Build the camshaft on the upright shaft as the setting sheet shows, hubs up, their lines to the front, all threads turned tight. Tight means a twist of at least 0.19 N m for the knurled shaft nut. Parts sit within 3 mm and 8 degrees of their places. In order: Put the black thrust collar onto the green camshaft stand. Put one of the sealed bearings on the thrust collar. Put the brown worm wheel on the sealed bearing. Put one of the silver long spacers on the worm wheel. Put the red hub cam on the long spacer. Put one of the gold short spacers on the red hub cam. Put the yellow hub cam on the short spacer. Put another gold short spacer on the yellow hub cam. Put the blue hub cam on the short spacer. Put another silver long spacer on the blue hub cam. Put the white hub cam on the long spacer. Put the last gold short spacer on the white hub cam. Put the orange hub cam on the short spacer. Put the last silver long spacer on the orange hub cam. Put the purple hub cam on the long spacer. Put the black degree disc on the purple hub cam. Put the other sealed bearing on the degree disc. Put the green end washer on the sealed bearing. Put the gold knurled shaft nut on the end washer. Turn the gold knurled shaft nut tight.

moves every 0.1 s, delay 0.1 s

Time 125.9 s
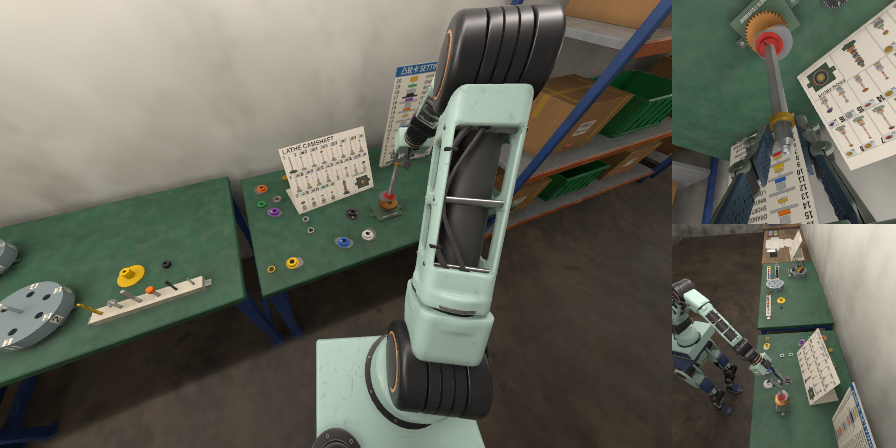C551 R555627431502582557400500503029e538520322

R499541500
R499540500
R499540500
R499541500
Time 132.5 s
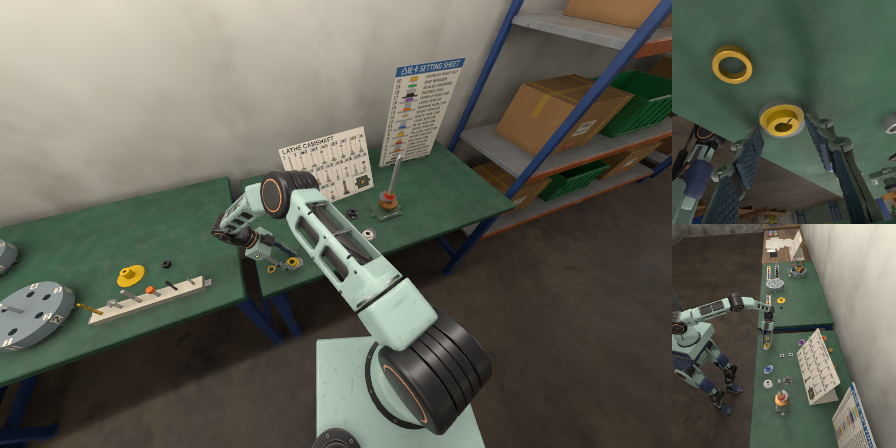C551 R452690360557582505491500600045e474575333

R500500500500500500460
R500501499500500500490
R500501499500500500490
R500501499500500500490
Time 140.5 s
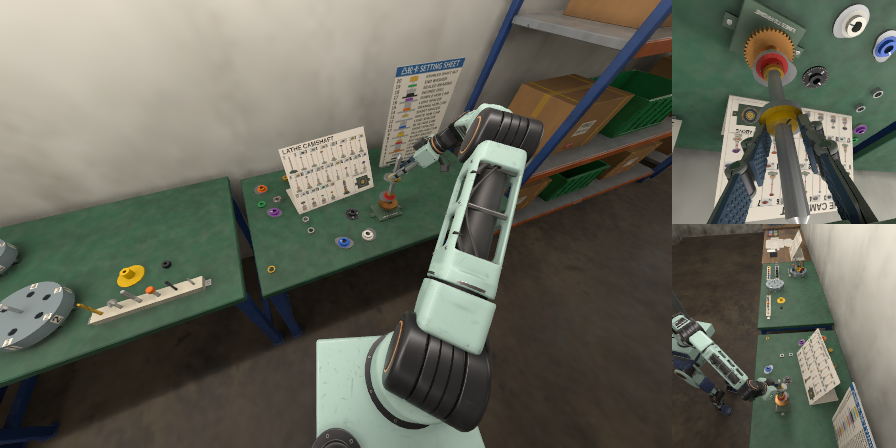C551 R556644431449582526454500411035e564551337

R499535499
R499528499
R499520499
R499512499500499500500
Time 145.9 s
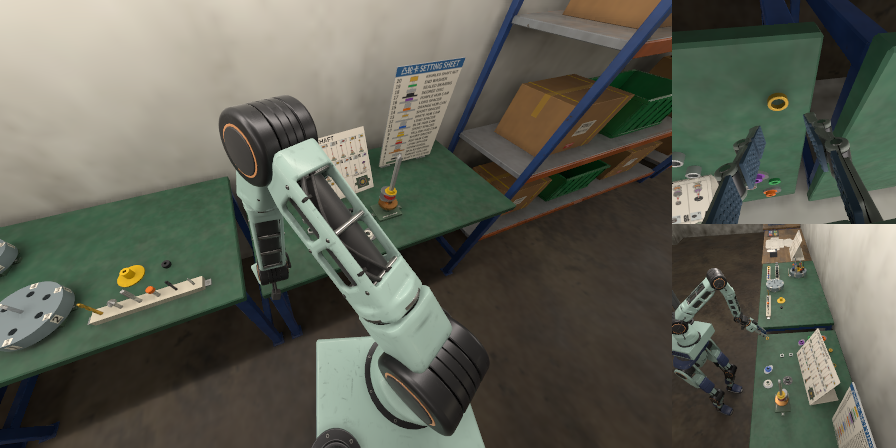C551 R436679348468582548417500445050e476536315

hold
R500511504
R499522508
R497526510
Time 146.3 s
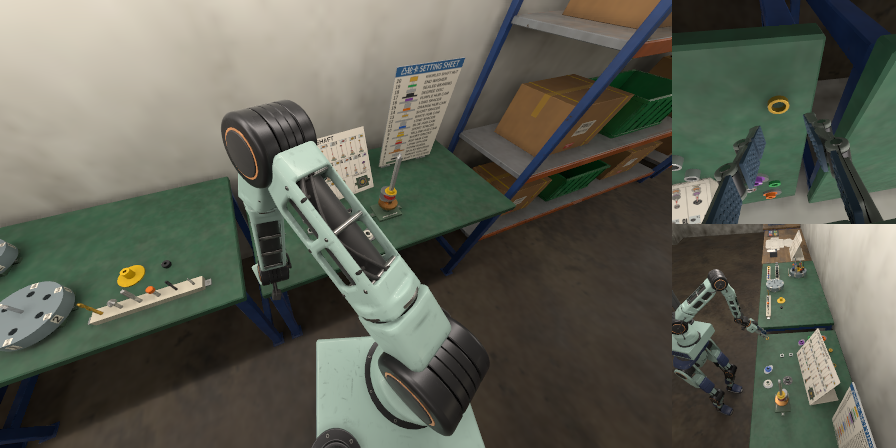C551 R436685351469582547417500445050e475540318

R496522508
R497515506
R498509504
R499504502
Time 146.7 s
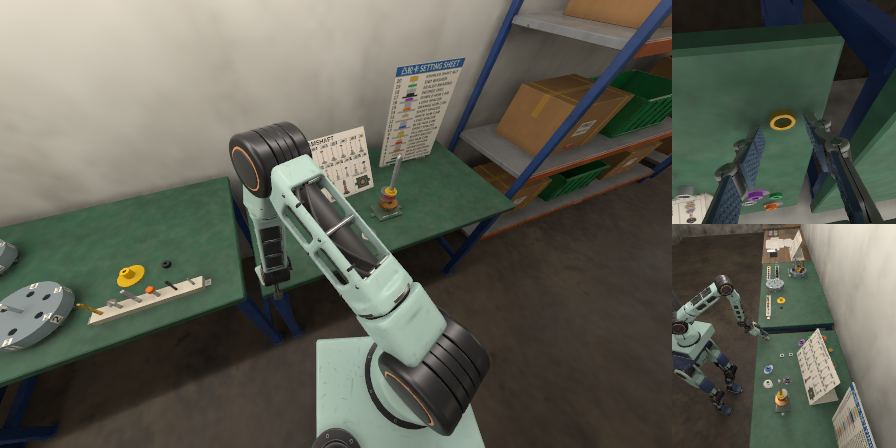C551 R434691353468582547417500445050e473548321

hold
hold
R500500500500500500460
R500500500500500500460
R500500500500500500460
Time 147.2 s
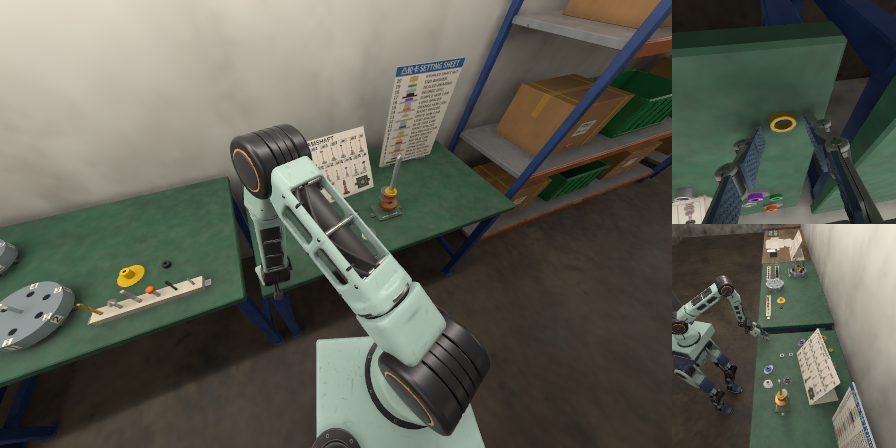C551 R434691353468582548417500445043e473548321

R500500500500500500462
hold
hold
hold
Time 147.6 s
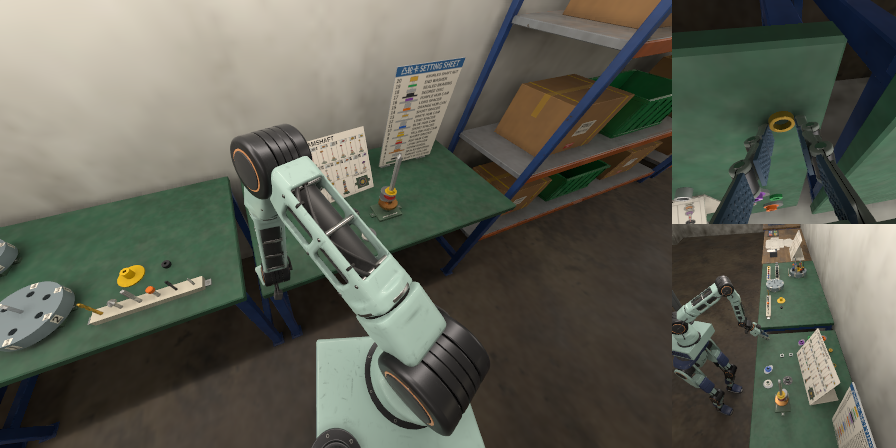C551 R434691353468582548417500445028e473548322

hold
R500493500
R501484501
R508476505
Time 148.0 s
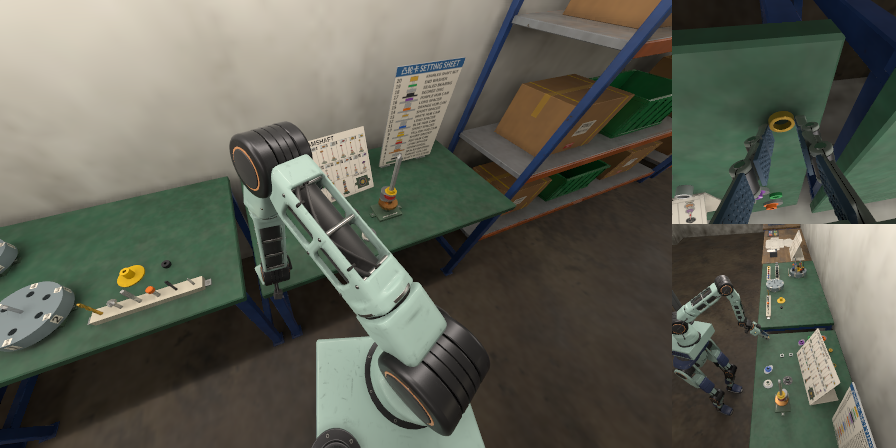C551 R435687353468582548417500445028e474545320

R517471510
R528470516
R535471521
R538473524501500500500
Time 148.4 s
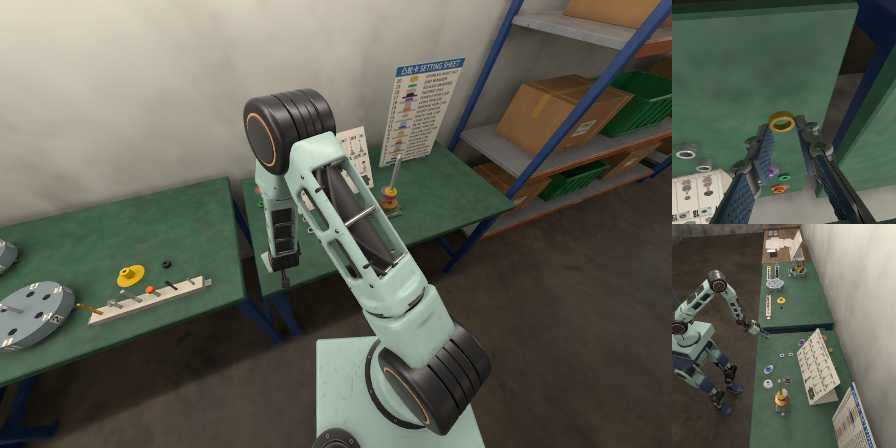C551 R445676360468582548417500445028e486533321

R539473525
R538473524501501501500
R538472524501503501500
R538471524500504500500
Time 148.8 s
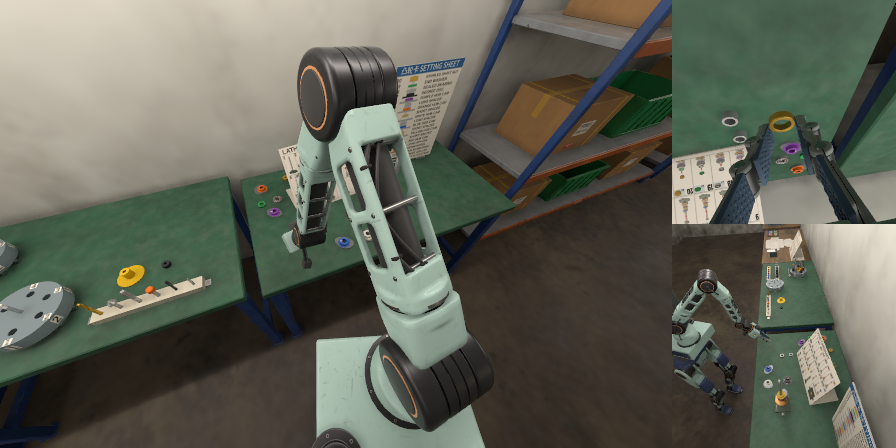C551 R462663370468581549416500446028e504523321

R537471524500506500500
R538471524501507500500
R537470524501508500500
R537469525501508500500
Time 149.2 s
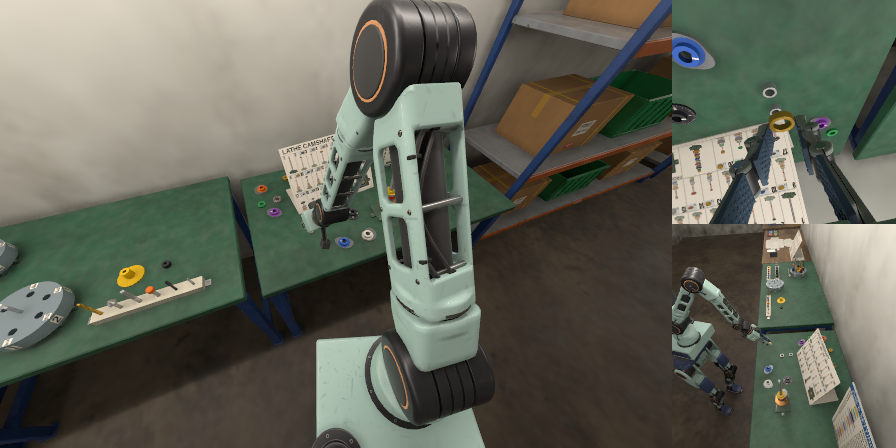C551 R480649382474581553410500456028e517514314

R537469524501508500500
R536468524500509500500
R535468524500510500500
R535468523500510499500
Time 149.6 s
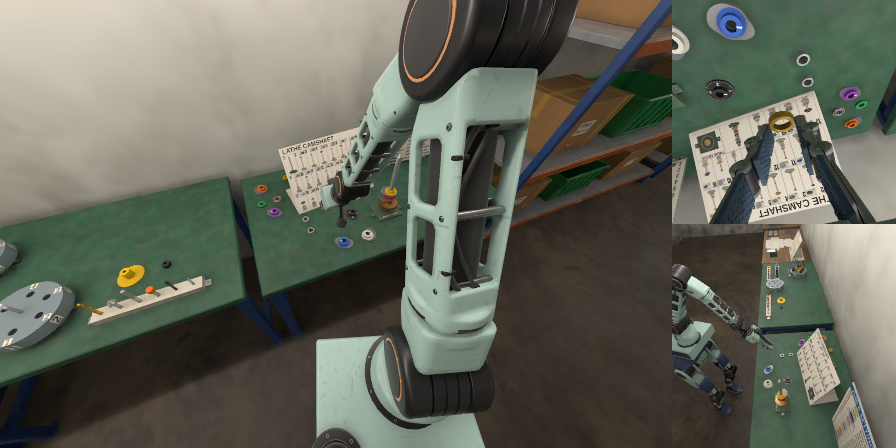C551 R496635392481581556405499469028e526508306

R536467523500509499500
R536466524500510500500
R536468524500510500500
R536468524500510499500
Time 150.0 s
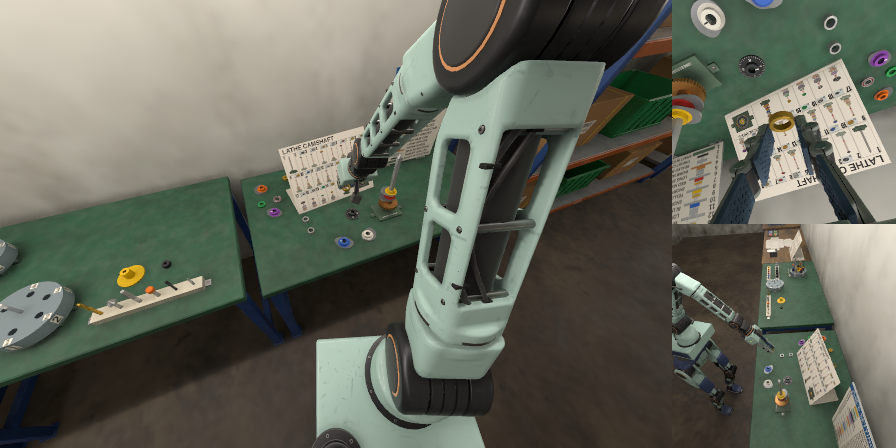C551 R511621402489581558402499482028e529504300

R537467524500510499500
R537469524500509500500
R538471525500509500500
R540474525500509499500
